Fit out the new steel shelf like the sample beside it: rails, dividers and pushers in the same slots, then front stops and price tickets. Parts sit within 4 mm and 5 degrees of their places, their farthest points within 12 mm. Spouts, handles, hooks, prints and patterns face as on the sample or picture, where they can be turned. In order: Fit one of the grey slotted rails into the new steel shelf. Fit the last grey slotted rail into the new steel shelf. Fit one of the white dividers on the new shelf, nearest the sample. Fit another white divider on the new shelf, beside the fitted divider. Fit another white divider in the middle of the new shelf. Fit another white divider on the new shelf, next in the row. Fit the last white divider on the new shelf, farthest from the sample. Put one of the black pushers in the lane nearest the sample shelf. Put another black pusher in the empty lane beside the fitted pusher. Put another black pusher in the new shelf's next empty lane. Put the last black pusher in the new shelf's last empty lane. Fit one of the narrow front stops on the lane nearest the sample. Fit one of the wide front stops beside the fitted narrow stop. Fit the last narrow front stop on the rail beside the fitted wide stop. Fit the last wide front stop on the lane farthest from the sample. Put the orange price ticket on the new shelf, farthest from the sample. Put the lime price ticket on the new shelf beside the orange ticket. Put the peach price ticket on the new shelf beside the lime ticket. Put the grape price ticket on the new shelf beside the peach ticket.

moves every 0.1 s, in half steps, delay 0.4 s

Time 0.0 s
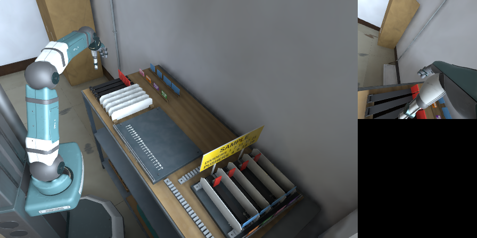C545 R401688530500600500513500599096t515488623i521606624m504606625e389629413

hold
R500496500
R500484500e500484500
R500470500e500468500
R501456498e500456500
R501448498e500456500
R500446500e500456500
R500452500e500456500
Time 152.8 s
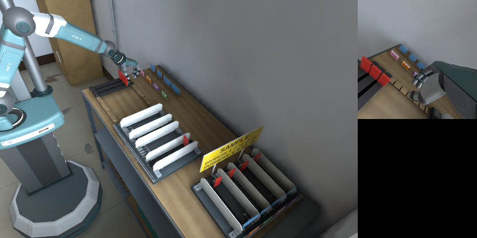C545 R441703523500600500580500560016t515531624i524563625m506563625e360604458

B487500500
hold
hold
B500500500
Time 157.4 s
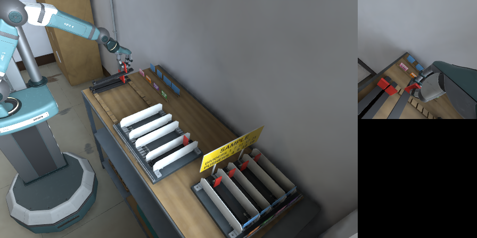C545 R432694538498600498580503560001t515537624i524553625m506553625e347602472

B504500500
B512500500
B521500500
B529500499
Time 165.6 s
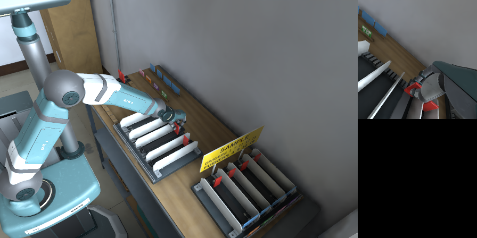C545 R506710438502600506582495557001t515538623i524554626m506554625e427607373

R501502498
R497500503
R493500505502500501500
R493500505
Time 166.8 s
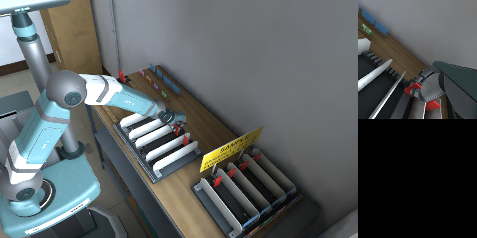C545 R506712438502600506582495557001t515538623i524554626m506554626e427608374

R500512503
R499516502
R499514502499500502500
hold
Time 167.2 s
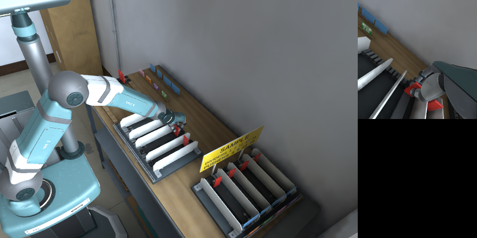C545 R506714439502600506582495557001t515538623i524554626m506554625e428609374

R498506499
hold
hold
Rt501507498i499496499m500496499
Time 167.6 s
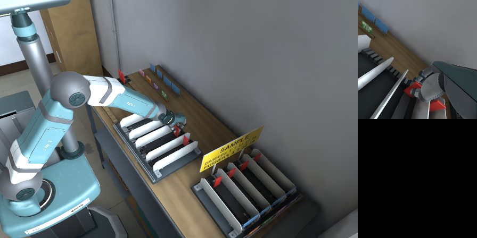C545 R507716439502600506582495557001t515538623i524554626m506554625e429610375

R498504499t500499500i500499500m500499500
R498502499t500498500i500502500m500502500
R500494500t500496500i500504500m500504500
R497464500t500494500i500509499m500508499
R494432498i500508499
R478428482t501498501i500505500m500504500
R457446465t501499501i500501500
R432478447
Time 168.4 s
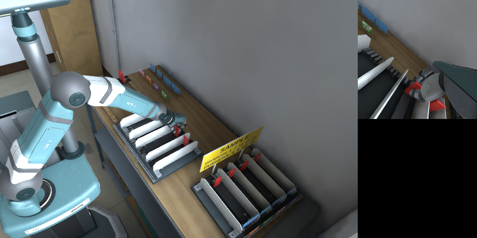C545 R507715439502600505582496557007t514535623i524557626m506558626e428609374

R415506436
R409522431
R412528431
R421542439496498502500
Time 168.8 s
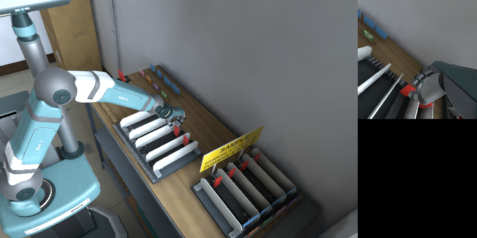C545 R500702434502600506582495557017t515531624i524563625m506563625e418600367

R437558451492496504500
R464566471492494504500
R488562490492496504500
R498550499
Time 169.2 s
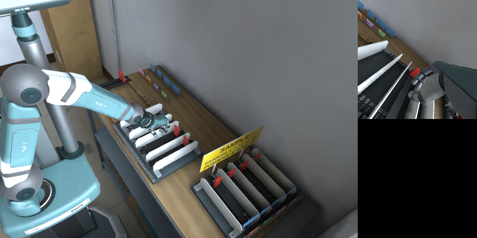C545 R482707420502600506582495557017t515531624i524563625m506563625e408595359

R502536501
R500520500
R500510500500500500500
hold
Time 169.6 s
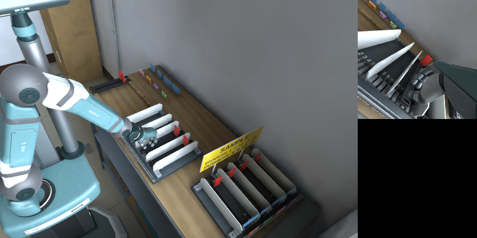C545 R475720415500600501580500560017t515531624i524563625m506563625e413597363

hold
R500476500
R502442501
R514416511
R529414521
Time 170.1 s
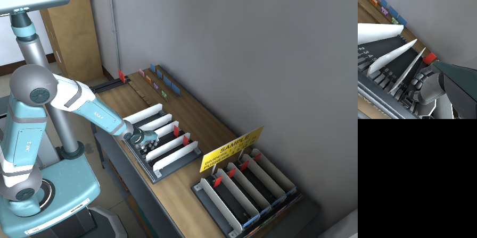C545 R475722415499600501580500560017t515531624i524563625m506563625e414598364

R557440541
R577470555
R587490561
R587492561
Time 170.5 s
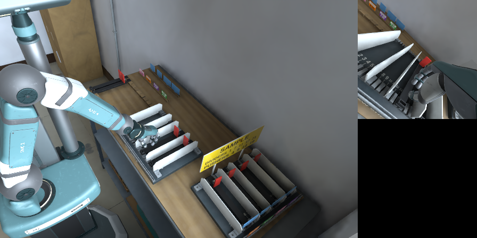C545 R476712416500600501580500560017t515531624i524563625m506563625e408595359

R576494552500500497500
R563496540
R535498523
R512500507
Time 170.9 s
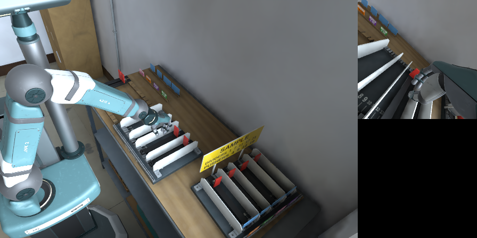C545 R493704427499600500580501559017t515531624i524563625m506563625e417600366

hold
hold
hold
R500498500500500500500
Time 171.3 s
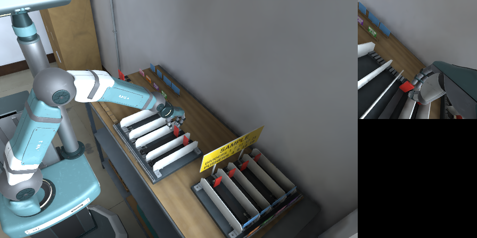C545 R504703435500600500580501560017t515531624i524563625m506563625e423603370

B496500500
B489500500
B480500500
B472500500
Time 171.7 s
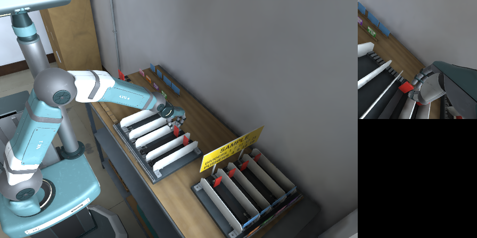C545 R504703435500600500580500560017t515531624i524563625m506563625e423604370

B465500500
B458500501
B451500501
B445500501
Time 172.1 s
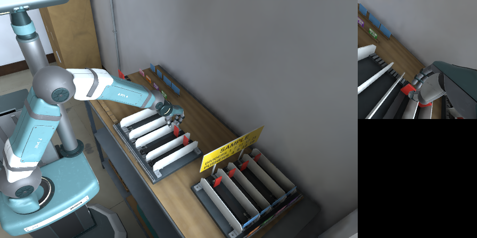C545 R502703438500600500580500560017t515531624i524563625m506563625e420604373

B439500500
B435500501
B431500501
B429500501
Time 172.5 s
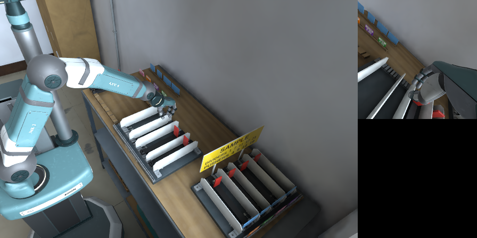C545 R492703452500600500580500560017t515531624i524563625m506563625e411604387

B426500501
B426500501
B426500501
B427500501
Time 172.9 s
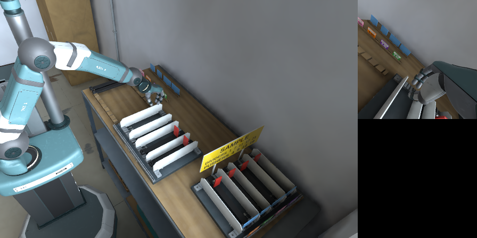C545 R474703477500600500580500560017t515531624i524563625m506563625e391604415

B428500501
B431500500
B435500500
B439500501
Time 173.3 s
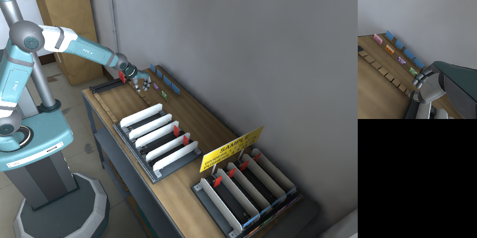C545 R458703499500600500580500560017t515531624i524563625m506563625e377604434

B444500501
B450500501
B457500500
B465500500
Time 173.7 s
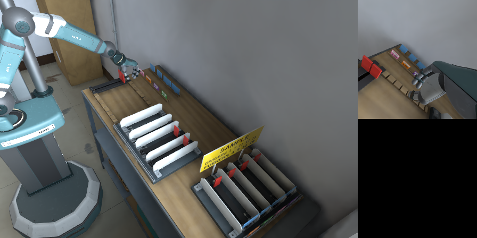C545 R439703525500600500580500560017t515531624i524563625m506563625e356604462

B472500500
B480500500
B488500500
hold
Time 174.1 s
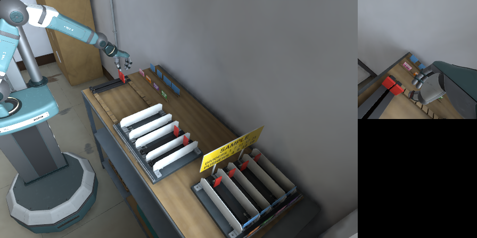C545 R428703540500600500580500560017t515531624i524563625m506563625e347604475

hold
hold
hold
hold
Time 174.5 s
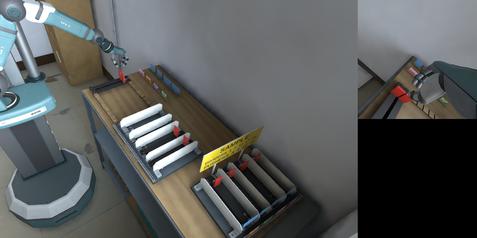C545 R422703548500600500580500560017t515531624i524563625m506563625e342604482

hold
hold
hold
hold
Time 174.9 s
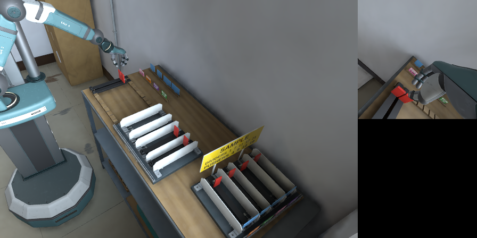C545 R422703548500600500580500560017t515531624i524563625m506563625e342604482

R511518486498500499500
R520540475497502497500
R518558478
R509562489
R503562497
R501554498
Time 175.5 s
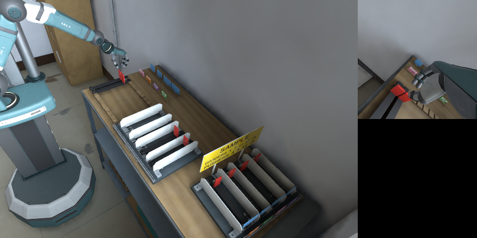C545 R424705546501600499580500560017t515531624i524563625m506563625e343604482

R500532500
R498510499
R498500499
hold
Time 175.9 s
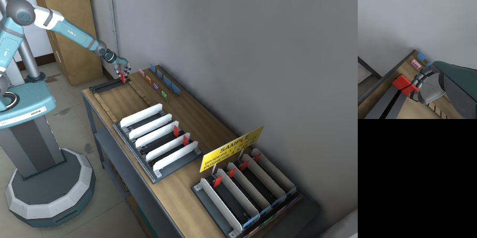C545 R426719544501600498580500560017t515531624i524563625m506563625e349609486

hold
Rt500505500i500496500m500495500
hold
Rt500505500i500495500m500495500
Rt500505500i500495500m500495500
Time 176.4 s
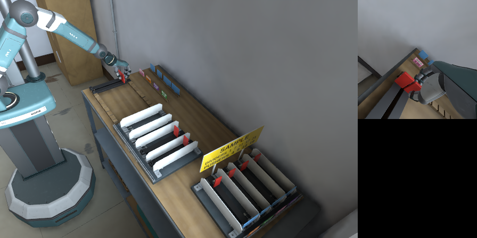C545 R426721544501600499580500560017t515531624i524563625m506563625e350610486

Rt500504500i500495500m500495500
R500500500t500505500i500495500m500494500
Rt500502499i500499500m500499499
Rt500509497i499497499m500497498
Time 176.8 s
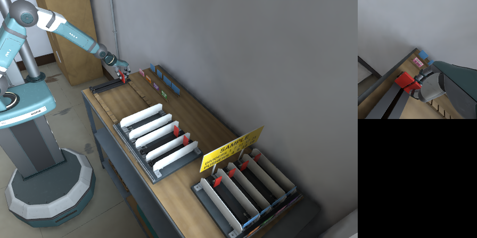C545 R426721544501600499580500560007t515536624i524558625m506558626e350610486

Rt501515494i498495497m500494496
Rt502518493i498493497m499492496
hold
Ri498492497m499491496
hold
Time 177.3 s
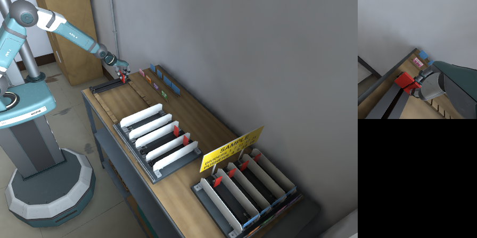C545 R426721544501600499580500560003t515537625i524555626m506555626e350610486

hold
R500468500
R502434501
R502406501499500502500
R503398503497500503500
R503406503496500505500
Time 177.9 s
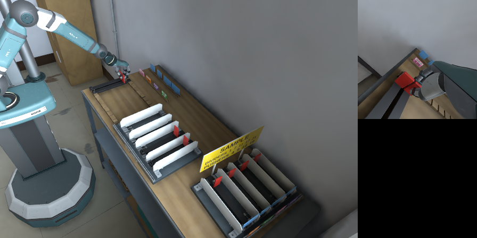C545 R425721544501600498580500560001t515539624i523555625m506555626e350610486

R503422503
R502454501497502503500
hold
hold
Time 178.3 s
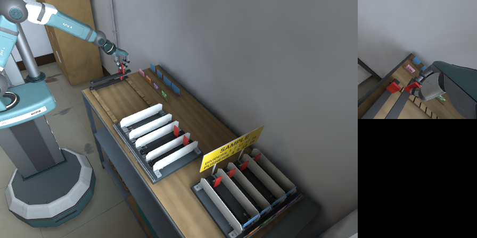C545 R426701544500600498580501560001t516539624i523555625m506554625e344604482

R500500500500500500500
hold
B504500500
B512500500
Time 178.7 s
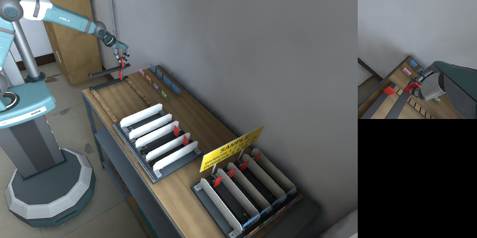C545 R426694545498600497580504559001t516539624i523555625m506554625e341602480

B521500500
B530500500
R501500498 B538500499
B545500499
B552500499
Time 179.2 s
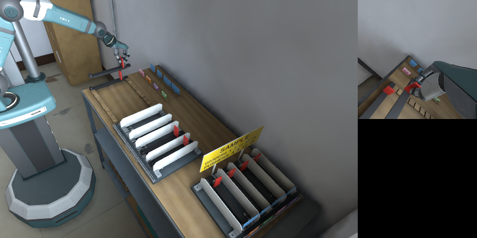C545 R427693543498600497580504559001t516539624i523555625m506554625e342602478

B558500500
B563500500
Rt501517494i499492497 B568500499
B571500499
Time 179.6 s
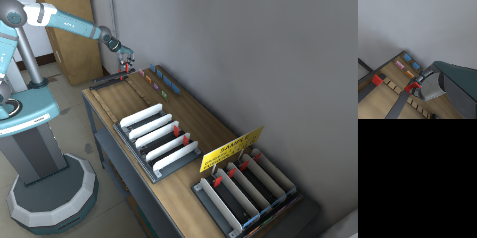C545 R436694531498600497581504559001t516539624i523555625m506554625e351602466

B573500499
B573500499
B573500499
B572500499
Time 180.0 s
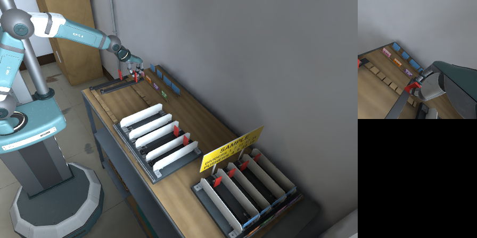C545 R452694510498600497581504559001t516539624i523555625m506554625e366602445

B569500500
B566500500
B562500500
B557500499
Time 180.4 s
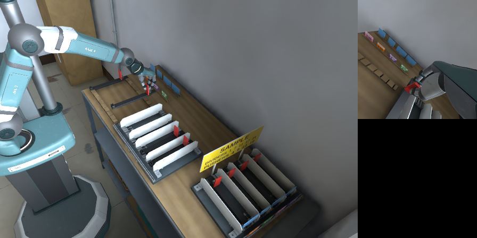C545 R470694485498600497581504559001t515539624i524555625m506554625e384602420

B550500499
B542500499
B535500500
B527500500
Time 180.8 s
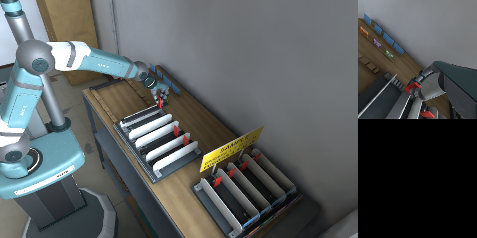C545 R486694462498600497581504559001t515539624i524555625m506554625e401602398

B519500500
B510500500
hold
hold
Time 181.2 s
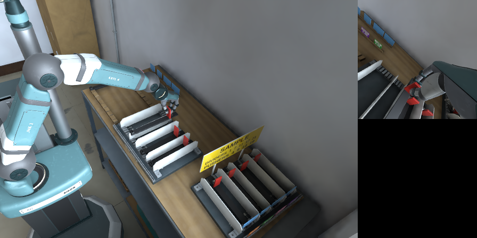C545 R498694445498600497581504559001t515539624i524555625m506554625e413602380

hold
hold
hold
hold
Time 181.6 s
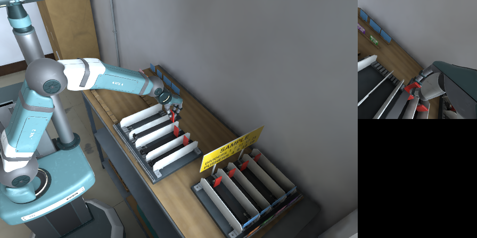C545 R500694442498600497581504559001t515539624i524555625m506554625e414602378

hold
hold
hold
R488508524502498501500
R478522546503494500500
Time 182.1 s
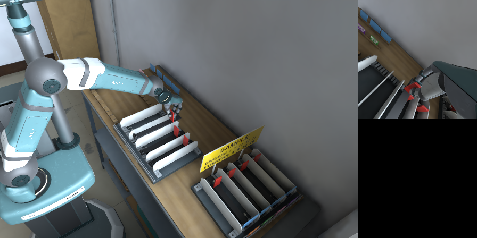C545 R500694442498600497581504559001t515539624i524555625m506554625e414602378

R473540553503494500500
R478554544503496500500
R486560527502498501500
R494558511
R496536502
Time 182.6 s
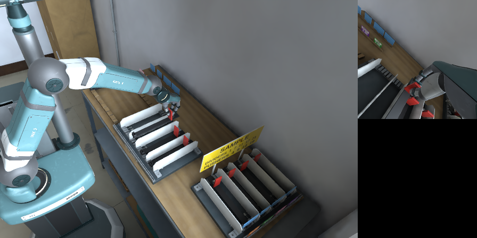C545 R497697448498600498579503561001t515539624i524555625m506554625e415603380

R497514500
hold
R500498500
hold
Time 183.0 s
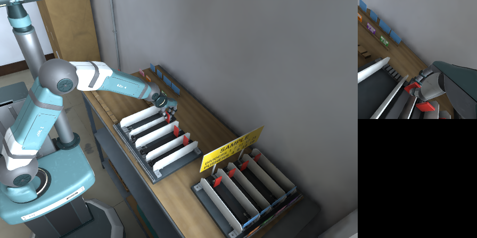C545 R495709453497600499578503562001t515539624i524555625m506554625e418607386

hold
hold
R500504500497498500500
R500506500
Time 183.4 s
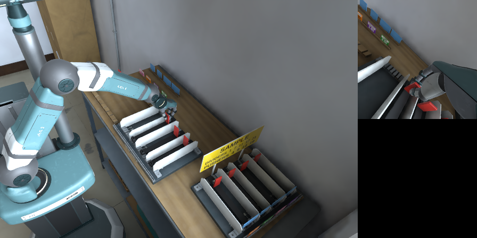C545 R495709453497600499578503562001t515538624i524555625m506554625e419608386

R500506500497498500500
hold
R498504499
R498508499
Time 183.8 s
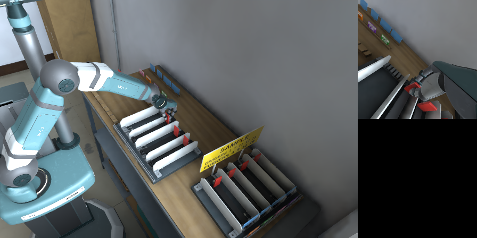C545 R495710453497600498578503563001t515538624i524555625m506554625e419608386

R498510499
R502510501
R502508501
R502508501
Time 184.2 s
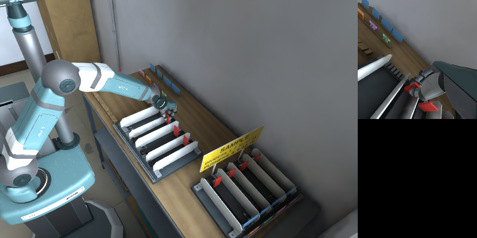C545 R495711453497600497577504563001t515538624i524555625m506554625e419609387

R502510501
R500512503
R500512503
R499514502
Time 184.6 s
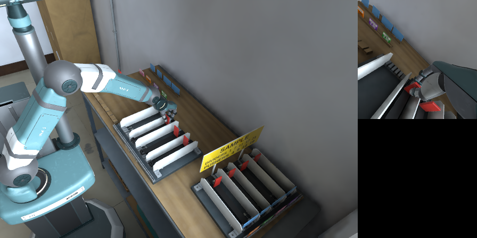C545 R495713453497600497577504563001t515539624i524555625m506554625e420609387

R500512500
hold
R498506499
hold
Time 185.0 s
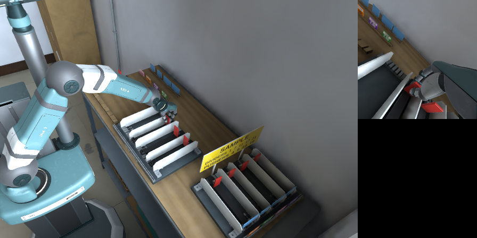C545 R496715454497600498577504563001t515539624i524555625m506554625e421610388

hold
Rt500509497i499496499m500496498
R500504500t500499500i500499500m500499500
R500502500t500498500i500502500m500502500
R500494500t500496500i500504500m500504500
R498464499t500494500i500508500m500509500
R495432496t500494500m500507500
R475430483500500500500t500497500i500503500
